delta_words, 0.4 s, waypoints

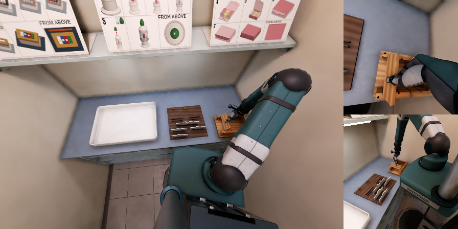R 447 834 393, -27 84 -47, 43 54 72, 0, tips 38 32 125, 20 44 117, 5 36 71. Base. Camera 964, 0 88 48, 100 0 0

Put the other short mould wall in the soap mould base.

R left 1 down 5 cw 1 tipright 1t495506500i500496497m500500500 B500500500
